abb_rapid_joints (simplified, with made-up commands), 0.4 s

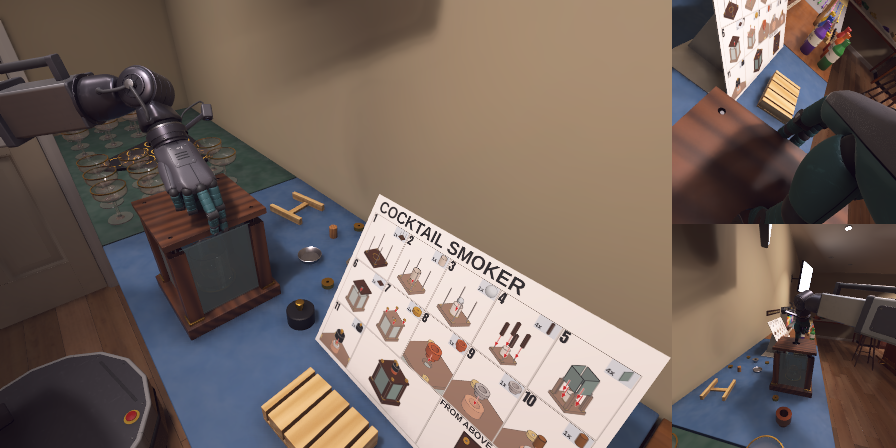R joints 54 98 116 -28 -73 53, 385 -592 1084, 2 0 -100, -25 -97 0, 69, tips 15 4 123, 24 87 123, 7 88 123, -8 29 64, -17 31 56. Torso joints 706. Base. Camera 71 -1134 1457, 64 52 -56, 61 -79 -2
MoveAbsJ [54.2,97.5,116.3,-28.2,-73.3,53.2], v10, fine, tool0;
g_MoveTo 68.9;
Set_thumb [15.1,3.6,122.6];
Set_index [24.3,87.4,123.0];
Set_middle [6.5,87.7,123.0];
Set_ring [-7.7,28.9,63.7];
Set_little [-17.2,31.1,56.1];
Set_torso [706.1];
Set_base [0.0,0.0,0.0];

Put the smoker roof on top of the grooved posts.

MoveAbsJ [54.2,96.8,115.4,-28.1,-72.9,53.6], v20, fine, tool0;
g_MoveTo 53.9;
Set_thumb [18.3,36.7,117.6];
Set_index [23.4,69.4,123.0];
Set_middle [5.5,72.5,120.9];
Set_ring [-7.9,29.2,62.6];
Set_little [-16.7,31.1,56.8];
Set_base [0.2,0.1,0.0];
